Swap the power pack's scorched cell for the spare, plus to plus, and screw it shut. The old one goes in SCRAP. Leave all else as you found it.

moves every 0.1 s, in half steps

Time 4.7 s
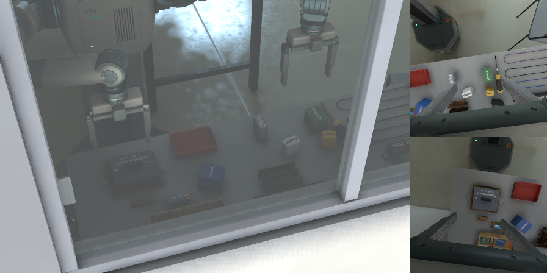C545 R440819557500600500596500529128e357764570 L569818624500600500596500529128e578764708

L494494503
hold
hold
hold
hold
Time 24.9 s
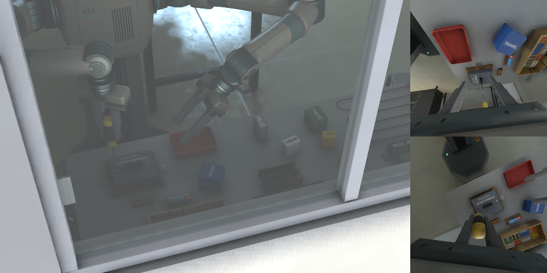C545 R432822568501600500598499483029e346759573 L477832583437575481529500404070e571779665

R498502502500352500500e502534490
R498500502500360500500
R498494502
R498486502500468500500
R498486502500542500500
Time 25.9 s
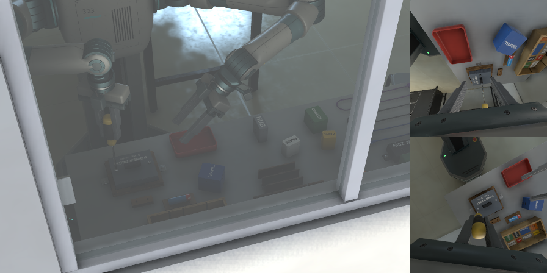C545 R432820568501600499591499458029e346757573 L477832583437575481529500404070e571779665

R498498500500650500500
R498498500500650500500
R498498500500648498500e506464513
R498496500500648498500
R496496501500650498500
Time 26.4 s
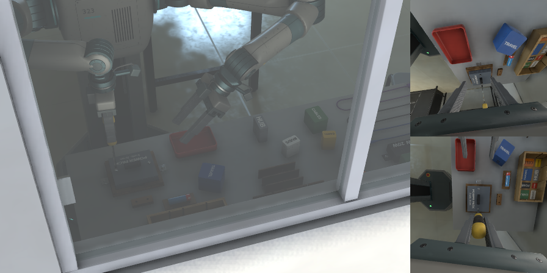C545 R432820568500600499508499400029e347750576 L477832583437575481529500404070e571779665

R496496501500650500500e511462517
R496498501500650500500
R498498500500650500500
R498498502498650500500e515458520
R496498503500650500500
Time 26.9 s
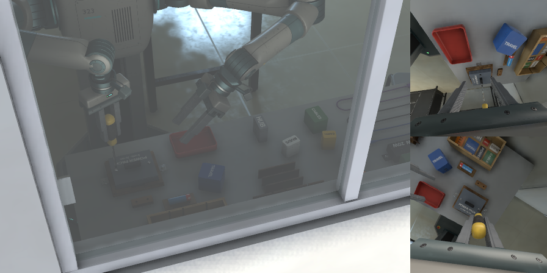C545 R432820568499600499416499446029e349741580 L477832583437575481529500404070e571779665

R496498503500650500500
R496496503500650500500e518456524
R496498503500650500500
R496496503500650500500
R496498503500650500500e525452531
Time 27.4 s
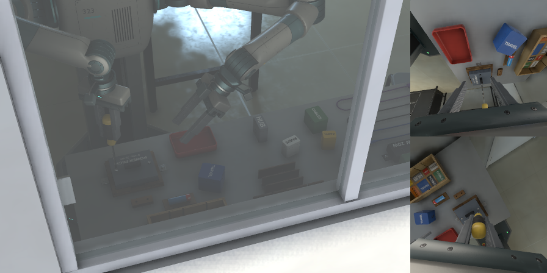C545 R432820568499600501408499538029e351732585 L477832583437575481529500404070e571779664

R498498502500642500500
R498498502500602500500
R498500502500556500500
R498506502
R496510501
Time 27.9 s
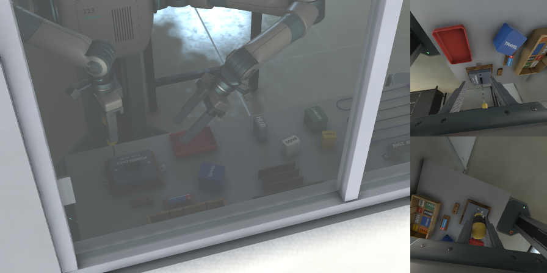C545 R432821568500600501451499587029e354725590 L477832583437575481529500404070e571779665

R496510501
hold
R498502502500500500500
hold
hold
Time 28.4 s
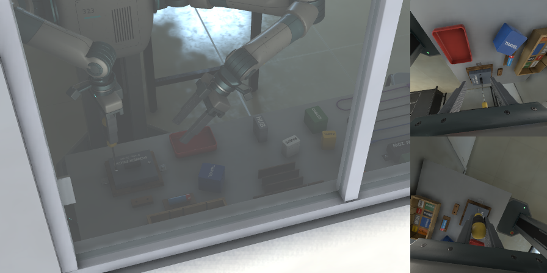C545 R432822568499600501451499587029e355725589 L477832583437575481529500404070e571779664

R498500502
R498500502500474500500
R498502502500428500500
R498502500502384500500
R498502500502360500500
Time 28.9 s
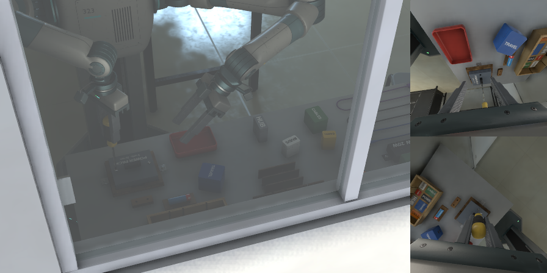C545 R432822568498600500420498560029e354728587 L477832583437575481529500404070e571779665

R498502500502350498500e481556464
R498502500502348498500
R498502500502346498500
R498502500502346500500
R498502500502346500500e486552474
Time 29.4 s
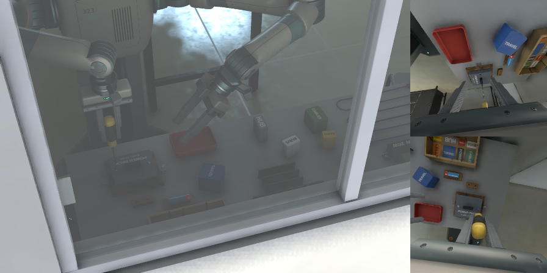C545 R432822568498600499409498458029e350739581 L477832583437575481529500404070e571779665

R498502502502346498500
R498502502502346498500
R498502502500346498500e491548477
R498502502502346500500
R498502502500346500500
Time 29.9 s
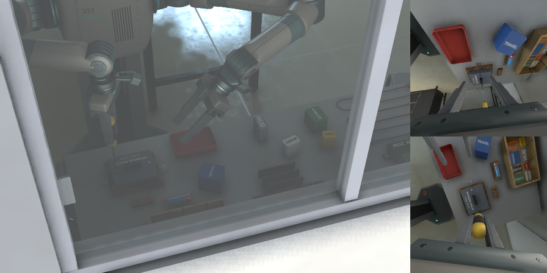C545 R432822568499600499495498400029e348747577 L477832583437575481529500404070e571779665

R498502502502346500500e495544482
R498502502502346500500
R498502502502346500500
R498502502502346498500e496546484
R496502503502346498500
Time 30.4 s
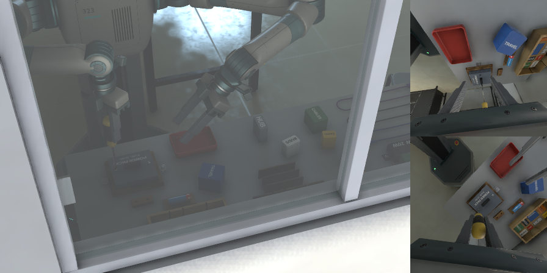C545 R432822568500600499586499449029e347756573 L477832583437575481529500404070e571779665

R496502503502346498500e498540488
R498502502502346500500
R498502502500346500500
R498498502500376500500e505528491
R498490502502432498500
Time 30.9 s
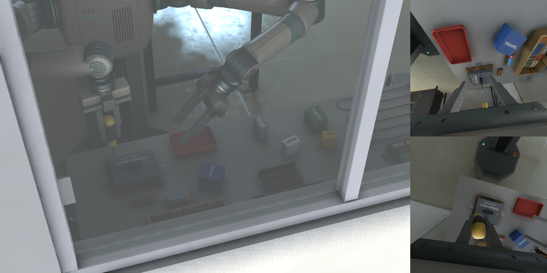C545 R432822568500600500589500546029e347762571 L477832583437575481529500404070e571779665

R498486502502504498500
R498486502500570498500
R498492502500616500500e501472508
R498496500500638500500e501466510
R498496500500646500500
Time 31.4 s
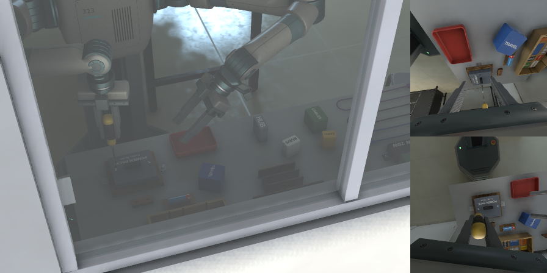C545 R432820568501600500599499489029e346759572 L477832583437575481529500404070e571779665

R500498500500648500500
R498498502500650500500e506468511
R498498500500650500500
R498496500500650500500
R498496500500650498500e506462515
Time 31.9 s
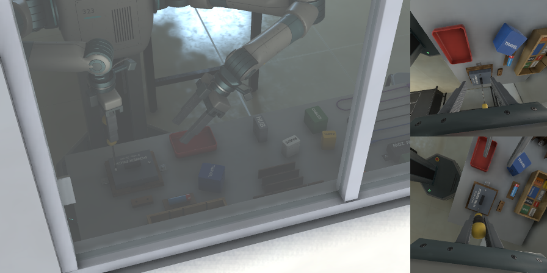C545 R432820568500600499538499408029e347752575 L477832583437575481529500404070e571779665

R498498500498650500500
R496498501498650500500
R496498501500650500500
R496498501500650500500e511460519
R498498500500650500500
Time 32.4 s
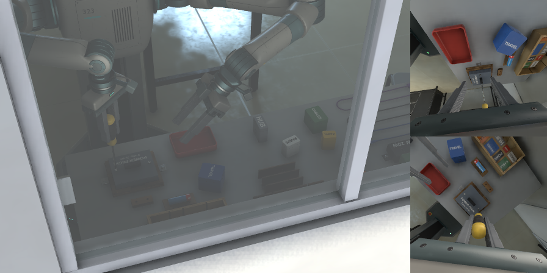C545 R432820568499600500437499422029e348743579 L477832583437575481529500404070e571779665

R498496502498650500500
R496496503498650500500
R496496503498650500500e516454524
R496498503500650500500
R496498503500650500500
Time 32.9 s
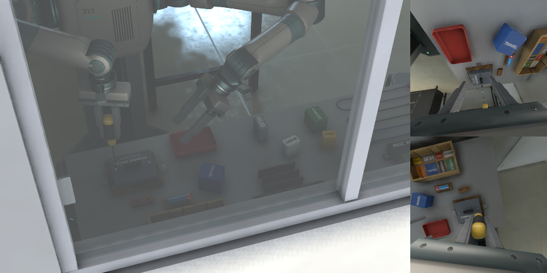C545 R432820568499600500402499518029e351734584 L477832583437575481529500404070e571779665

R496498503500650500500e523452531
R498498502500650500500
R498498502498624500500
R498498502498578500500
R498502502
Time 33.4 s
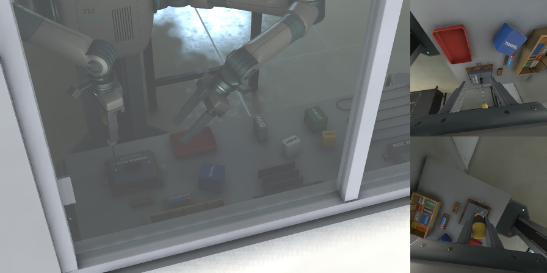C545 R432820568499600501447499585029e355724590 L477832583437575481529500404070e571779664

R496508501
R496510501
R498508500
hold
R498502502500500500500
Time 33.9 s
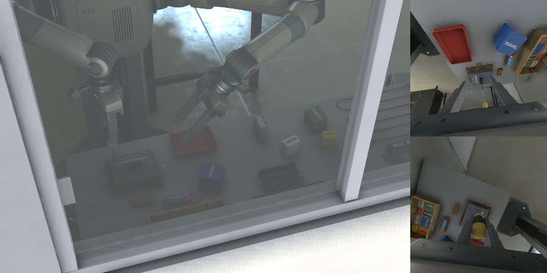C545 R432822568499600501451499587029e355724590 L477832583437575481529500404070e571779664

hold
hold
R496502501502452500500
R498502500502404500500
R498502500502366500500
R498502500502352498500e478556463
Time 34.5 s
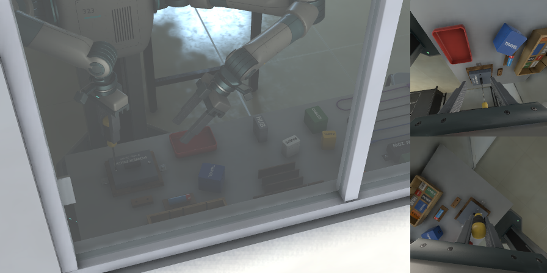C545 R432822568498600500421498561029e354729587 L477832583437575481529500404070e571779664

R496502503502348498500
R498502502502346498500
R498502502500346498500
R498502502502344500500e486554472
R498502500502346500500
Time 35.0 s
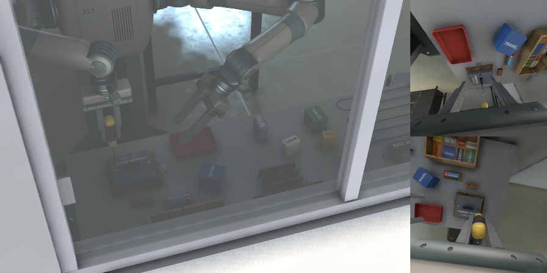C545 R432822568498600499405498469029e350739581 L477832583437575481529500404070e571779665

R498502502502346500500
R498502502502346498500e489548477
R498502502502344498500
R498502502502344498500
R498502502500346500500
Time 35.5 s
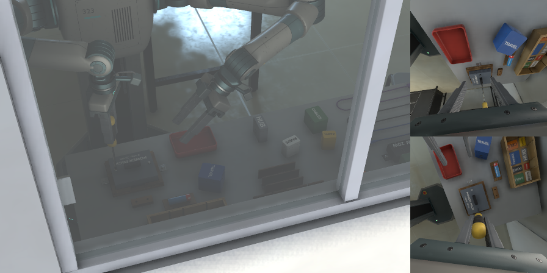C545 R432822568500600499495499400029e348748577 L477832583437575481529500404070e571779665

R498502502500346500500e495544482
R498502502500346500500
R498502502502346500500
R498502502502346500500e498544484
R496502503502346498500
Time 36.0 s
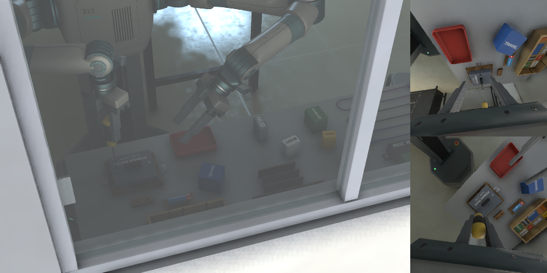C545 R432822568500600499586500449029e347756573 L477832583437575481529500404070e571779665

R496502503502344498500e498538488
R496502503502344498500
R498500502500354500500
R498494502500404500500
R498488502500466500500
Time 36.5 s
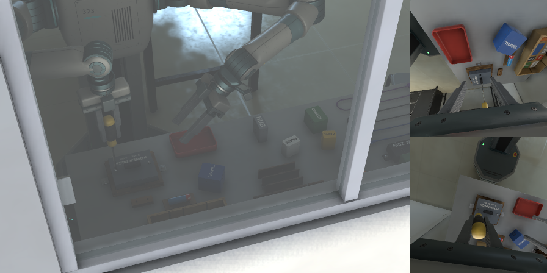C545 R432822568500600500589499546029e347762571 L477832583437575481529500404070e571779665

R498486502500540498500e501486504
R498488502500596498500e499472508
R498494502500630500500e499466510
R498496502500644500500
R500498502500648500500
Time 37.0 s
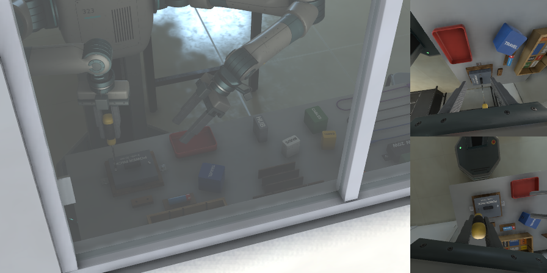C545 R432820568501600500599499489029e347757573 L477832583437575481529500404070e571779665

R500498500500648498500
R498498500500650498500e504466512
R498496500500650498500
R498496500500650500500
R498498500500650500500e508462515
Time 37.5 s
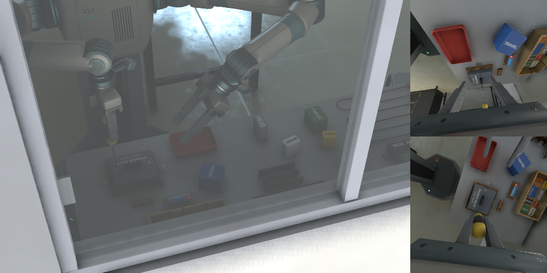C545 R432820568500600499538499408029e347750575 L477832583437575481529500404070e571779665

R498498500500650500500
R496498501500650500500
R496496501500650500500e511460519
R496498501498650500500
R496498501498650500500
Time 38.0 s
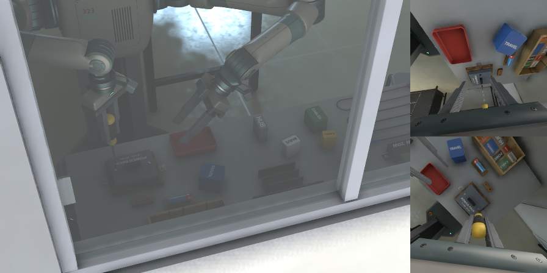C545 R432820568499600500437499422029e349742579 L477832583437575481529500404070e571779665

R496498503498650500500e515456522
R496496503500650498500
R496496503500648500500
R496496503500648500500e523454529
R498498502500650500500
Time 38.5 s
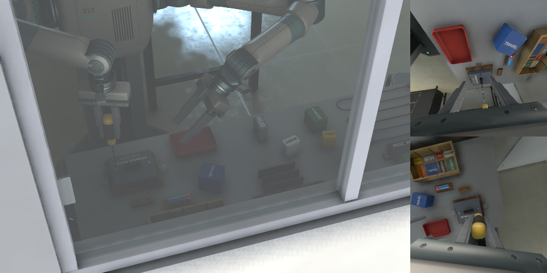C545 R432820568499600500402499517029e351732585 L477832583437575481529500404070e571779665

R498498502498650500500
R498498502498642500500
R498498502500602500500
R498500502500556500500
R498506500
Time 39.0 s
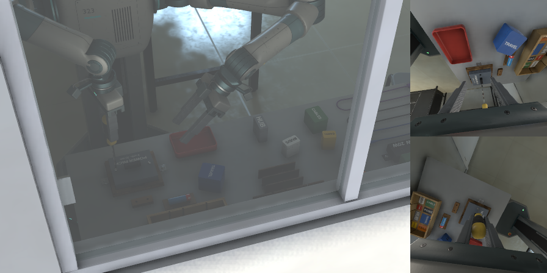C545 R432820568499600501449499586029e355724590 L477832583437575481529500404070e571779665

R496510501
R496510501500502500500
hold
hold
hold
hold
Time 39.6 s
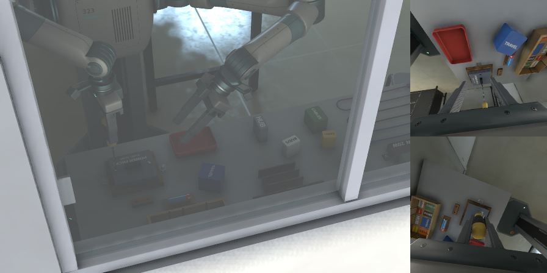C545 R432822568499600501451499587029e355724590 L477832583437575481529500404070e571779664

R498502502500452500500
R498502502500402500500
R498502500500364500500e481550464
R498502500502352500500
R498502500502348498500
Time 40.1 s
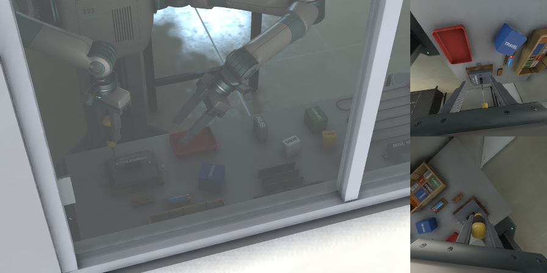C545 R432822568498600500409498542029e353730586 L477832583437575481529500404070e571779664

R498502500502346498500e481556466
R498502500502346498500
R498502500502346500500
R498502502502346500500
R498502502500346498500e488552473
